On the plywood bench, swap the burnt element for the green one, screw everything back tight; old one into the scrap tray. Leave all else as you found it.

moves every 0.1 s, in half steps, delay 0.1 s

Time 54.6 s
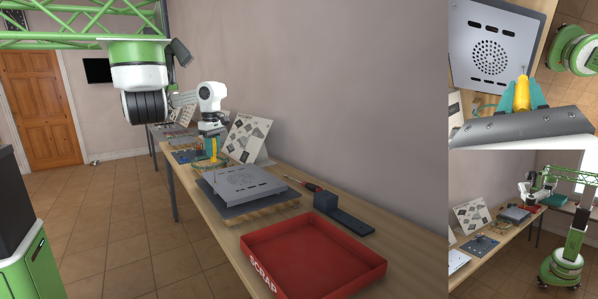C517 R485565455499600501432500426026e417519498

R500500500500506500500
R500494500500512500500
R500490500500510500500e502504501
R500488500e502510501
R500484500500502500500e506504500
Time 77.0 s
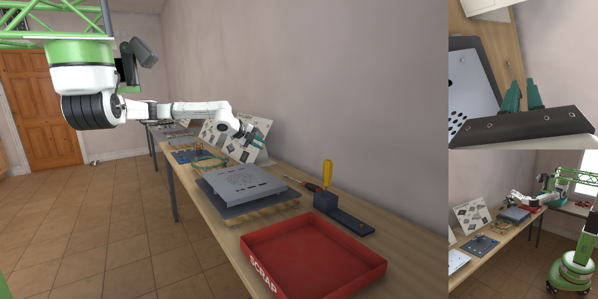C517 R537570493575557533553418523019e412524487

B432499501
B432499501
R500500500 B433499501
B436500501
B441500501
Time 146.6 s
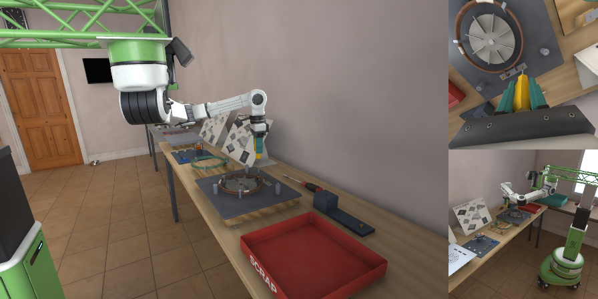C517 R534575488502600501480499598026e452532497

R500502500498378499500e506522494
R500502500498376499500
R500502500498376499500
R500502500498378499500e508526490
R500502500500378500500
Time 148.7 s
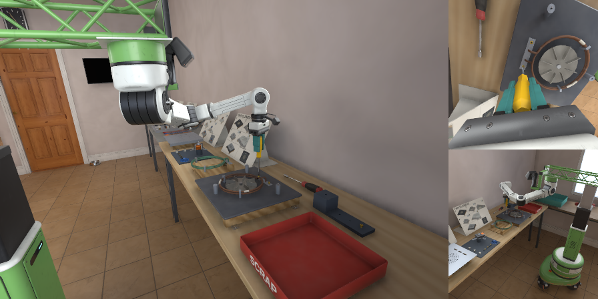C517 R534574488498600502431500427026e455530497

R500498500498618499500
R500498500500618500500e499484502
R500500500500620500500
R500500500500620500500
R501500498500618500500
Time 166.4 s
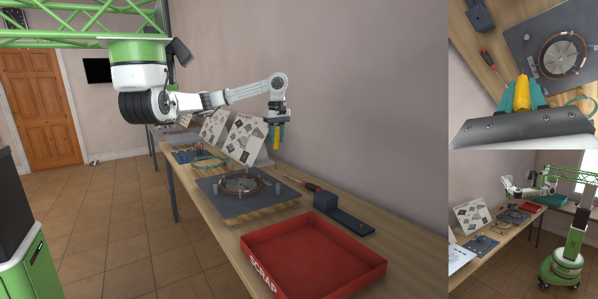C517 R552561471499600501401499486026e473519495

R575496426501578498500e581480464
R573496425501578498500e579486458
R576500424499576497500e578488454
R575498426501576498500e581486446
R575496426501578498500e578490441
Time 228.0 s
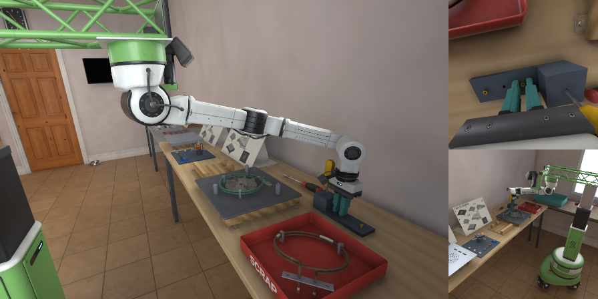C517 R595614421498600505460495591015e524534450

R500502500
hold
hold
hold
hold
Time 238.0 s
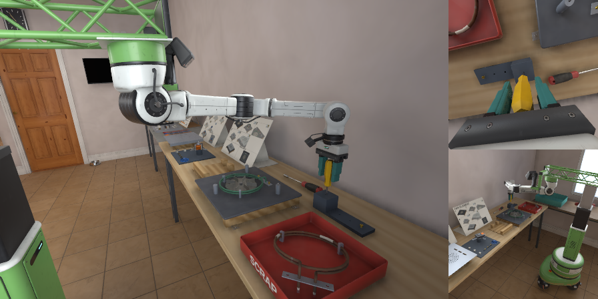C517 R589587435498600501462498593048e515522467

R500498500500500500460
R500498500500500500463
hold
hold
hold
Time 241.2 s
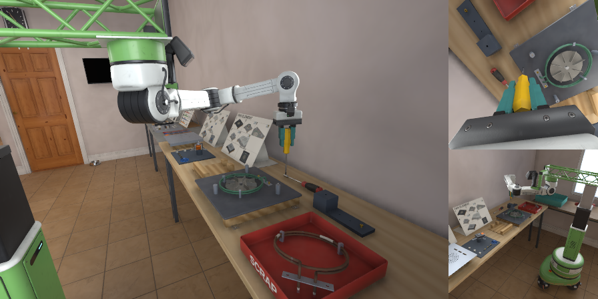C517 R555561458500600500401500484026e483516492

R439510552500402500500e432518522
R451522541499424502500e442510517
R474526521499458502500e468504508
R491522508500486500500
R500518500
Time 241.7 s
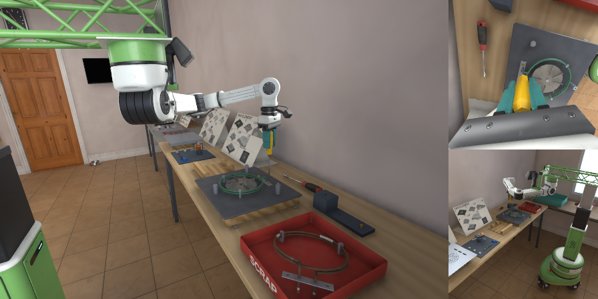C517 R543566469500600500433500426026e466520497

R500510500
hold
R500500500
R500500500
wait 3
R500510500
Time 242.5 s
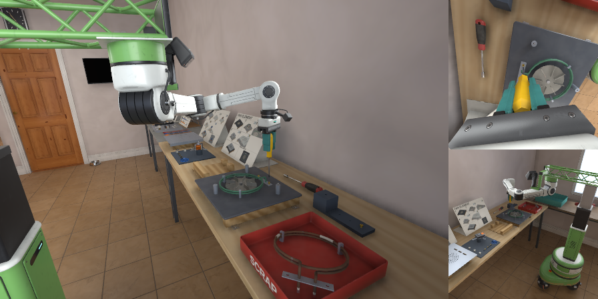C517 R543568469500600500433500426026e466522497

R500522500
R500526500
R501524498
R500520500
R500516500500506500500
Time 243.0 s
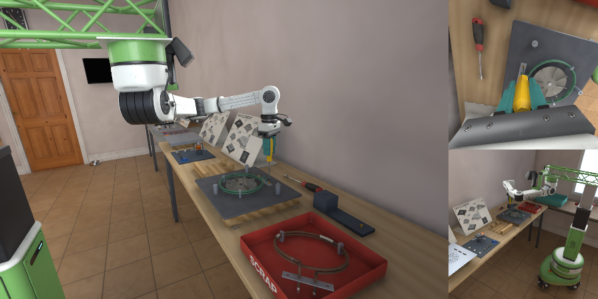C517 R543574469500600500432500426026e466526496

R500508500500546500500e497496501
R500504500500590500500e497488503
R500504500500612500500
R500504500500618500500e497488503
R498504499500618500500
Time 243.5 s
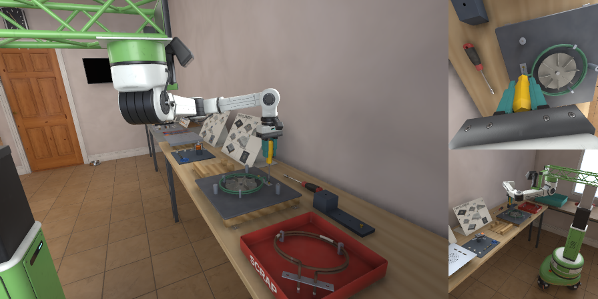C517 R543575469500600500402500482026e465523497

R498504499500618500500e497486503
R499504497502618501500
R500504500502618501500
R500504500500618500500
R500504500500618500500
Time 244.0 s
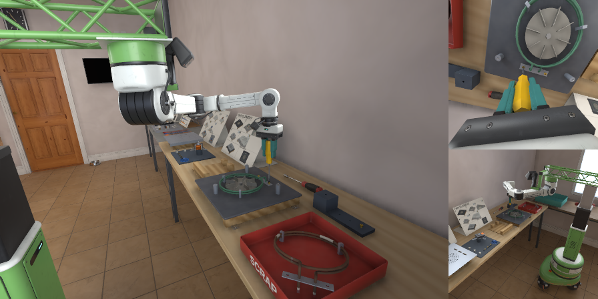C517 R543575469500600500430500571026e465521497

R498504499500618500500
R498504499500618500500
R498504499500616500500
R500504500500616500500
R500504500500618500500
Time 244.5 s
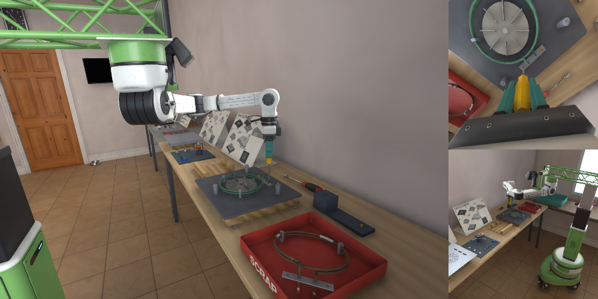C517 R542575469500600500529500596026e465521497

R500504500500618500500
R500504500500618500500
R500504500500618500500
R498504499501618498500
R498504499501618498500
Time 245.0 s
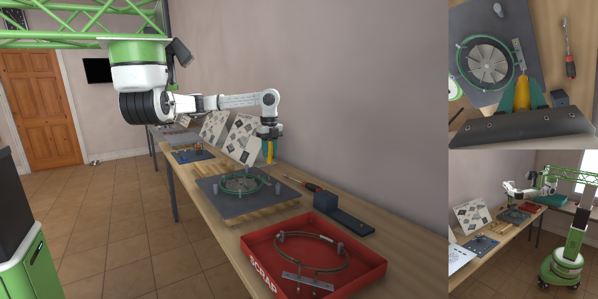C517 R543575469500600500598500520026e465520497

R500504500500618500500
R502504501502618501500
R500504500500618500500e501510498
R499504502500618500500
R500504500500616500500
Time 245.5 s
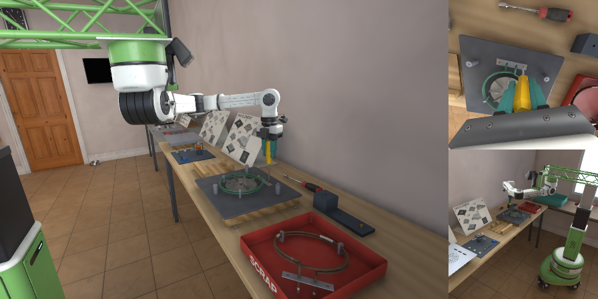C517 R543575469500600500556500417026e465521497

R500504500500608500500
R500504500500570500500
R500504500500528500500
hold
hold
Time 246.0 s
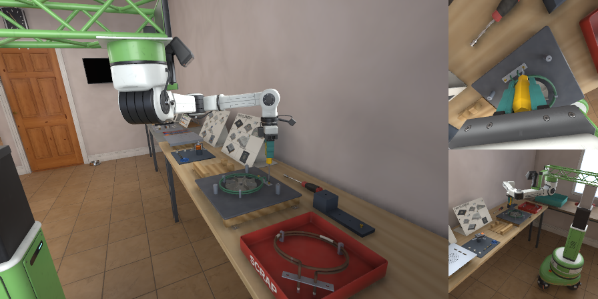C517 R543575469500600500496500400026e465520497

R500496500500484500500
R500490500500464500500
R498488499500430500500
R498494499501400498500
R500498500500384500500
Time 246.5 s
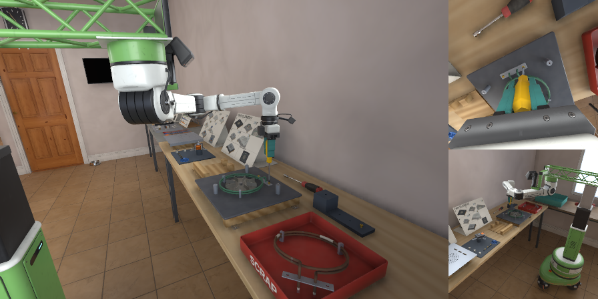C517 R543574469500600500524500403026e465521497

R500500500500382500500
R498500499500382500500e501510498
R498498499502382501500
R500498500500382500500
R501500498500380500500e503514497
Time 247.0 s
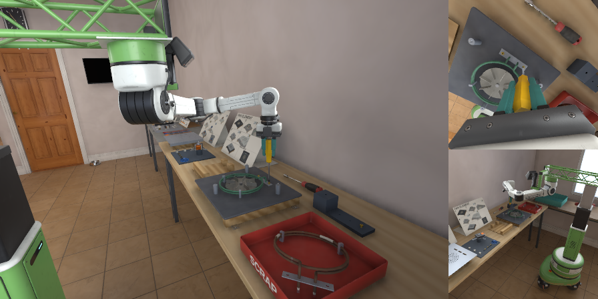C517 R542574469500600500599500486026e465526496

R498500499500380500500
R500500500500382500500
R500500500500382500500e501518496
R501498498500382500500
R499498497500382500500
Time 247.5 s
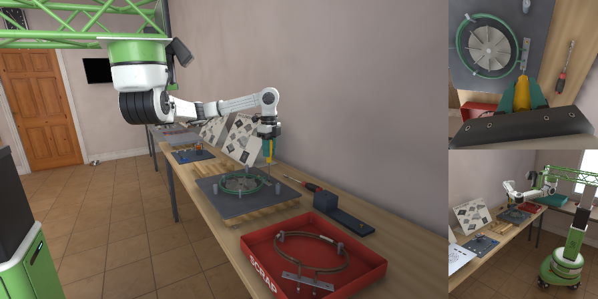C517 R542574469500600500566500575026e465530496

R501500498500380500500e502520494
R500500500500380500500
R500500500500382500500e504520493
R501500498500384500500e499496502
R500498500500386500500
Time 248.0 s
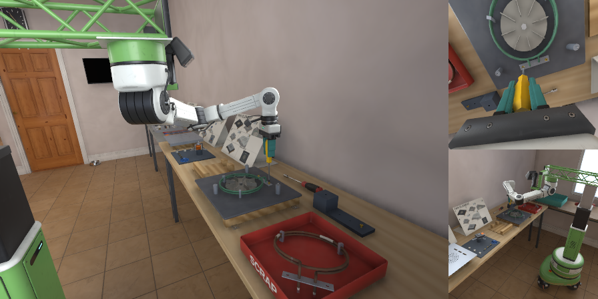C517 R542574469500600500464500593026e466536494

R500498500500386500500e501506498
R500500500498386499500e497492503
R500500500500386500500
R499500502500388500500e500500500
R501500498500388500500e499490504
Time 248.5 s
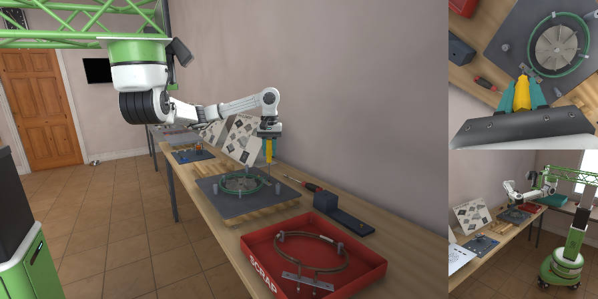C517 R542574469500600500401500514026e467534494

R500498500501386498500
R500502500501418498500e498502499
R500508500500470500500e497496501
R500508500500532500500e494454513
R500506500500584500500e492438516
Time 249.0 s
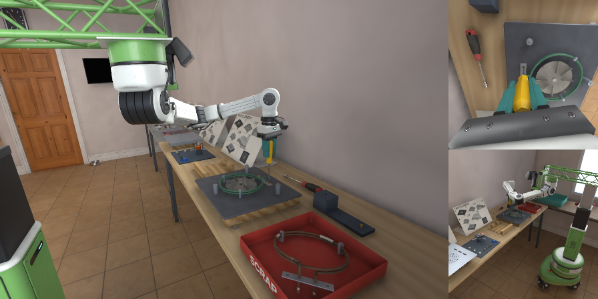C517 R543575469500600500417500444026e466531495

R498504499500612500500
R500504500500620500500e499480504
R500504500502622501500
R498504499500622500500e497484503
R498504499500622500500
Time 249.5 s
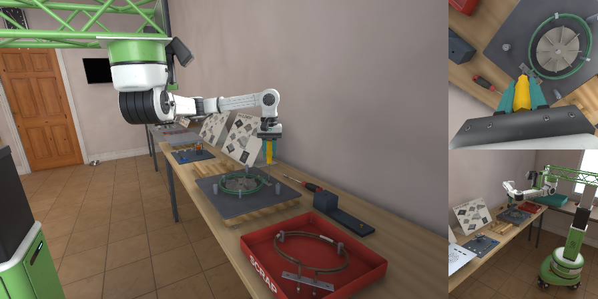C517 R543575469500600500405500532026e465524497

R498504499500622500500e499486502
R500504500502622501500
R500504500502622501500
R500504500500622500500
R500504500500622500500
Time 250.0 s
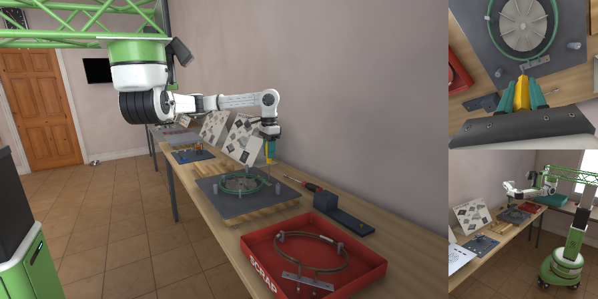C517 R542575469500600500487500599026e465520497

R498504499500622500500
R498504499500622500500
R500504500500622500500
R500504500500622500500
R500504500500622500500e498512499
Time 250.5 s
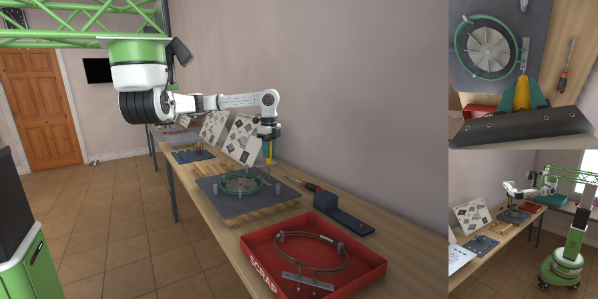C517 R542575469500600500583500555026e465520497

R500504500500622500500
R500504500500622500500
R500504500500622500500
R500504500500622500500
R500504500500622500500
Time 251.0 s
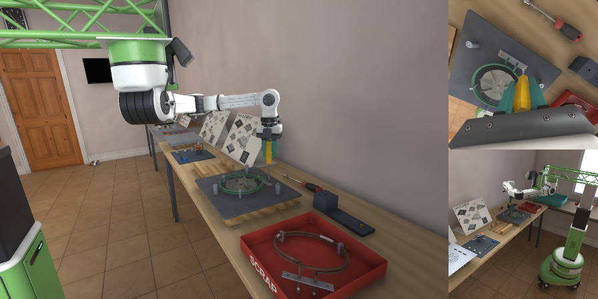C517 R543575469500600500586500450026e465521497

R500504500500622500500
R500504500500622500500
R500504500500592500500
R500504500500544500500
hold
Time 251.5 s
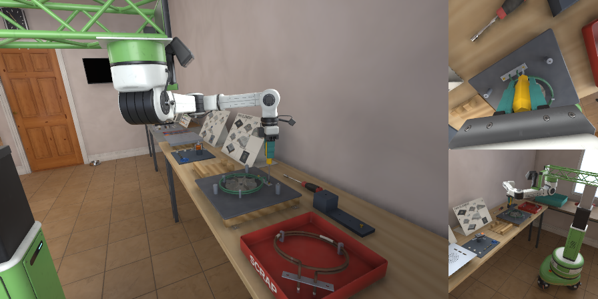C517 R543575469500600500501500400026e465520497

hold
R500502500500498500500
R500496500500484500500
R500488500500464500500
R498488499501430498500
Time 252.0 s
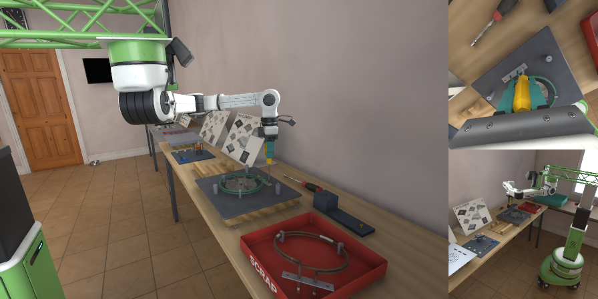C517 R543575469500600500504500400026e465520497

R498494499501400498500
R498500499500386500500
R500500500499382502500e505510497
R500500500500382500500
R498498499500382500500
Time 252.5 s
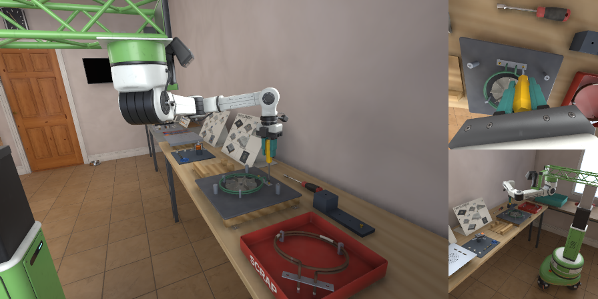C517 R542574469500600500577500436026e465523497

R498498499500380500500e499516497
R500500500500380500500
R500500500500382500500e503512497
R501500498500382500500
R501498498500382500500
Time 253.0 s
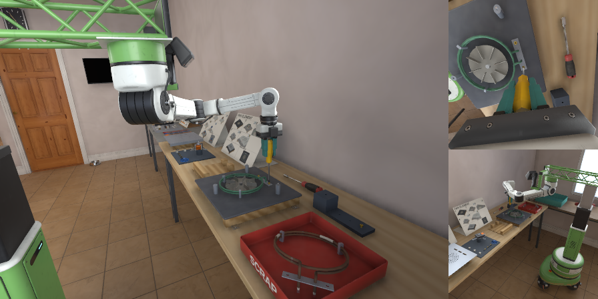C517 R542574469500600500592500540026e465527496

R501500498500380500500e501516496
R500500500500380500500
R500500500500382500500
R501500498500382500500e502522494
R501498498500382500500
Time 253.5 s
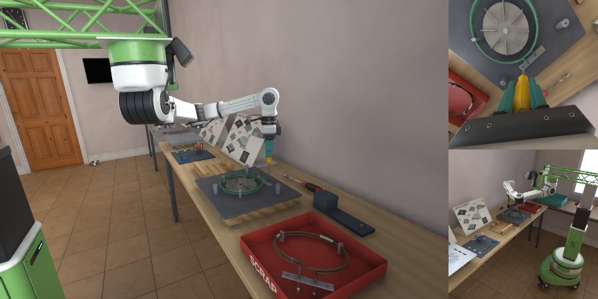C517 R542574469500600500507500600026e466532495

R500500500500384500500e504520493
R500500500500386500500e501506498
R500498500500386500500e501490503
R500498500500386500500
R500500500498386499500e499494502
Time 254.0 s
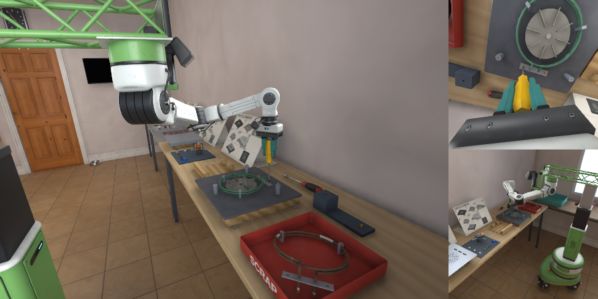C517 R543574469500600501416500554026e467535494

R500500500498386499500e497492503
R497498501500386500500
R500500500500386500500e502520494
R501504498500420500500
R500508500501474498500e497496501
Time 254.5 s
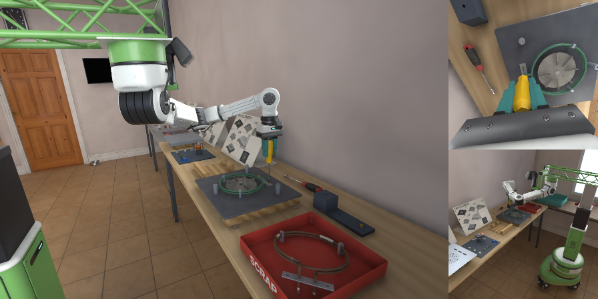C517 R543574469500600500416500446026e467537493

R500508500501536498500e491450516
R500506500500586500500e492436518
R500504500502614501500
R499504497502622501500e498476506
R500504500500622500500
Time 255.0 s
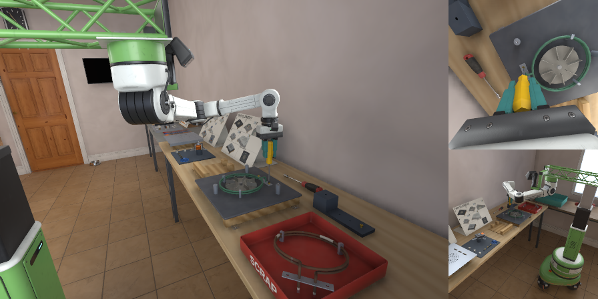C517 R543575469500600500400500501026e465527496

R500504500500622500500e499480504
R500504500500622500500
R498504499500622500500
R498504499500622500500e499486502
R498504499500622500500
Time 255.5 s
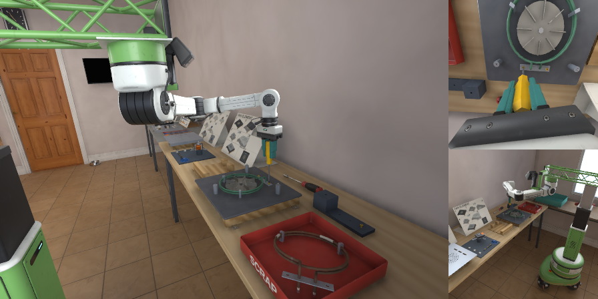C517 R543575469500600500447500585026e465523497

R500504500500622500500
R500504500500622500500e497494501
R500504500500622500500
R500504500500622500500
R500504500500622500500
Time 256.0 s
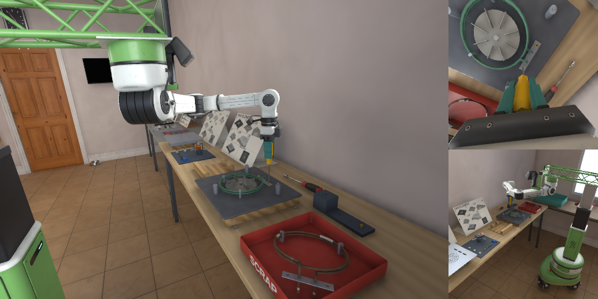C517 R542575469500600500553500585026e465520497

R498504499500622500500e498510499
R498504499500622500500
R500504500500622500500
R500504500500622500500
R500504500500622500500
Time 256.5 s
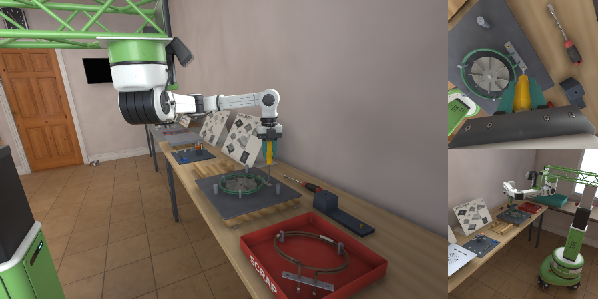C517 R542575469500600500599500489026e465521497

R500504500500622500500
R500504500500622500500
R500504500500622500500e498510499
R500504500500620500500
R500504500500586500500
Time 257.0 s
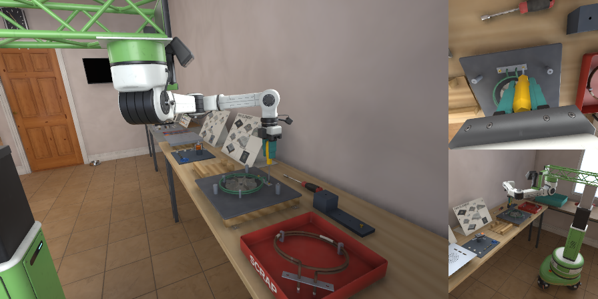C517 R543576469500600500534500406026e465521497

R500504500500540500500
hold
hold
R500496500500484500500
R500488500500462500500
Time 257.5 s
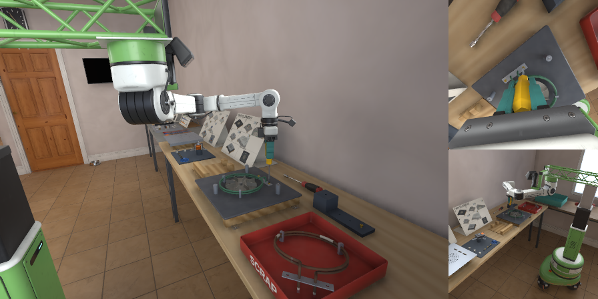C517 R543576469500600500495500400026e465521497

R500488500500430500500e497496501
R498494499500400500500
R497498501500384500500
R500500500500382500500e498512499
R500500500500382500500
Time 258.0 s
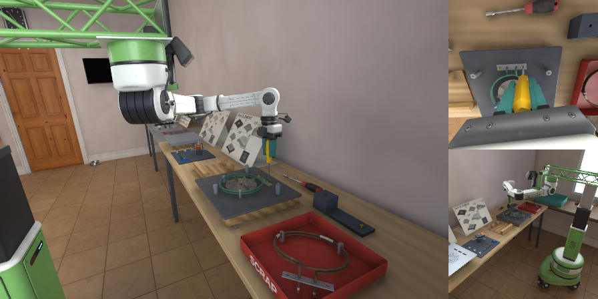C517 R542574469500600500561500421026e465522497

R498500499500380500500e501510498
R498500499500380500500
R500498500500382500500
R501500498500382500500e503514497
R499500497500382500500
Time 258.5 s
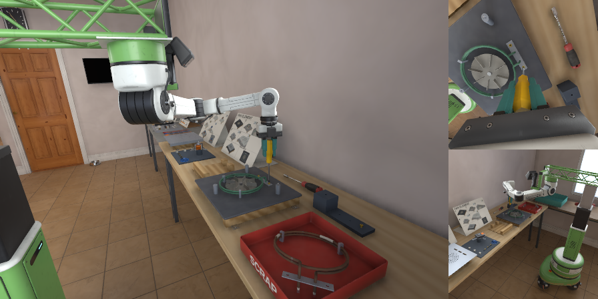C517 R542574469500600500598500519026e465526496

R500498500500382500500
R500498500500380500500e503512497
R501500498500380500500
R501500498500382500500
R500500500500382500500e504522493
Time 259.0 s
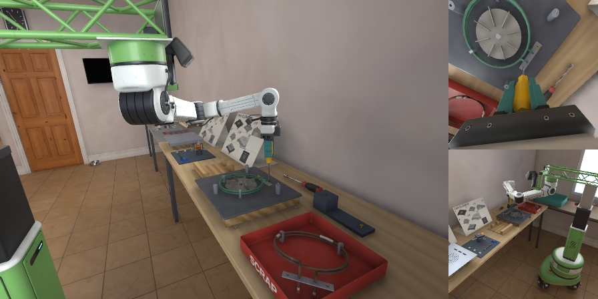C517 R542574469500600500528500596026e465530496

R500500500500380500500
R501498498500380500500e504520493
R501500498500382500500
R500500500500384500500e503508497
R500500500500386500500e499496502
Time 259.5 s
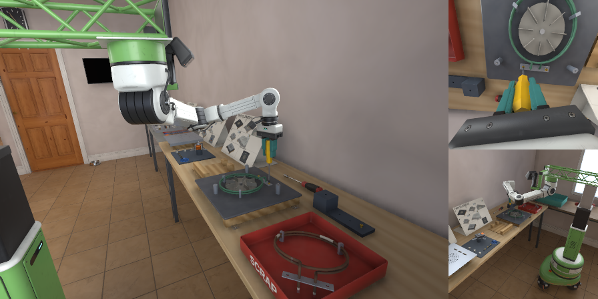C517 R543574469500600500420500561026e467536493

R500498500500386500500e497500501
R500500500501386498500e497492503
R500500500501386498500e497492503
R499498502500386500500
R500504500498426499500e499510497
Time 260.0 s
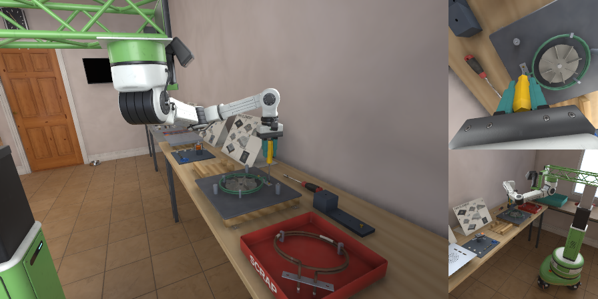C517 R543574469500600501408500461026e467536494

R501510498500480500500e494492504
R498506499500542500500e492446516
R500506500500590500500e492440516
R500504500500614500500
R500504500502622501500e501478504
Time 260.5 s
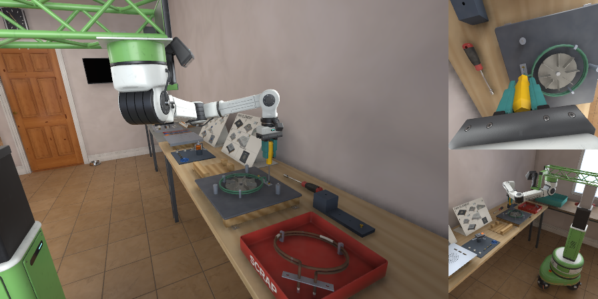C517 R543576469500600500402500481026e465527496

R498504499500622500500
R498504499500622500500e497486503
R500504500500622500500
R500504500502622501500e501482503
R500504500500622500500
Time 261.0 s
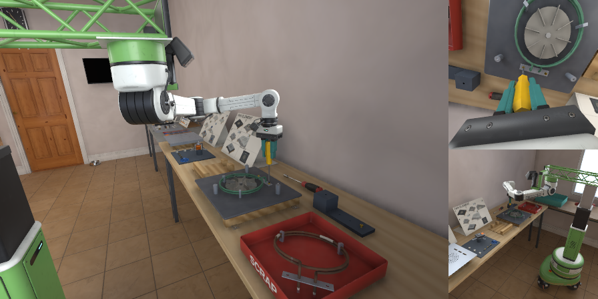C517 R542576469500600500431500573026e465524497

R498504499500622500500
R498504499500622500500e502488501
R498504499500622500500e500496500
R500504500500622500500
R500504500500622500500
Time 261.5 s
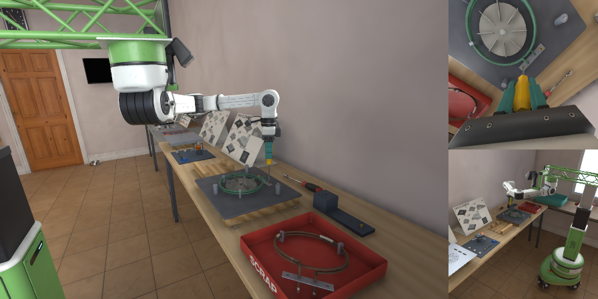C517 R542576469500600500535500594026e465521497

R500504500500622500500
R500504500500622500500
R500504500500622500500
R500504500500622500500
R500504500500622500500e503506499
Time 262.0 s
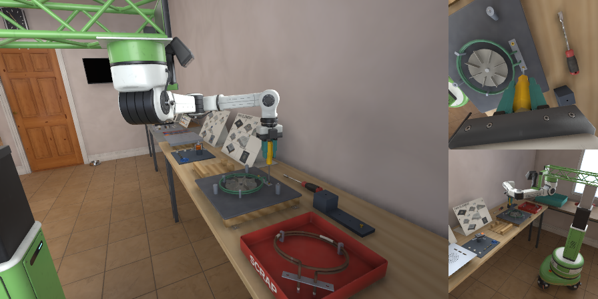C517 R542576469500600500600500509026e465520497

R500504500500622500500
R500504500500622500500
R500504500500622500500
R500504500500622500500
R500504500500618500500
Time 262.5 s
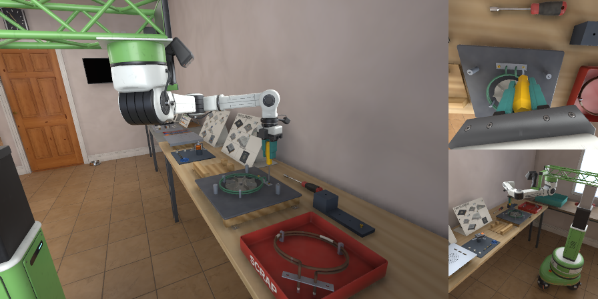C517 R543576469500600500552500414026e465520497

R500502500500582500500
R500502500500534500500
hold
hold
R498496499500486500500
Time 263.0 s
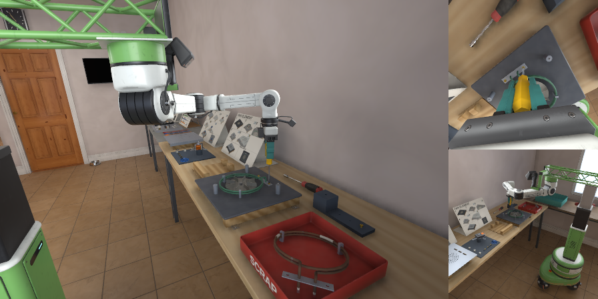C517 R543576469500600500496500400026e465520497

R498488499500464500500e501512498
R500488500500428500500
R500496500500398500500
R500500500500384500500
R498498499500382500500e501510498
